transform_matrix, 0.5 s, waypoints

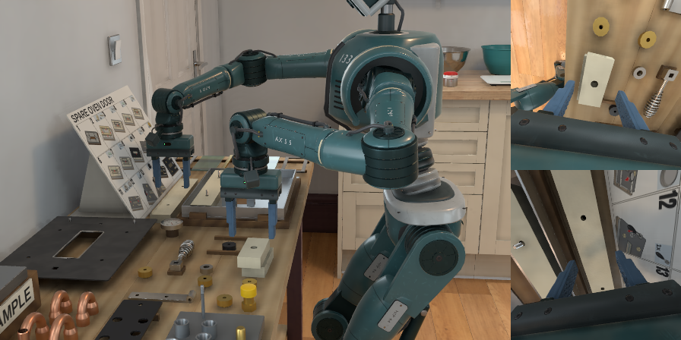R 547 -37 58, 0 0 -100, 100 -8 0, 63. L 316 344 79, 0 -1 -100, 99 -13 1, 67. Base. Camera 213 1561 558, 7 -96 -28, -100 -7 -2
right matrix: 0.077 0.997 0.002 0.547 0.997 -0.077 0.001 -0.037 0.001 0.002 -1.000 0.058; gripper: 0.063
left matrix: 0.130 0.991 0.005 0.316 0.991 -0.130 -0.010 0.344 -0.009 0.006 -1.000 0.079; gripper: 0.067
base: 0.000 0.000 0.000

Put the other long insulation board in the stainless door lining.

right matrix: 0.079 0.997 0.006 0.544 0.997 -0.079 -0.005 -0.044 -0.005 0.006 -1.000 0.047; gripper: 0.058
left matrix: 0.130 0.991 0.005 0.315 0.991 -0.130 -0.006 0.344 -0.006 0.006 -1.000 0.080
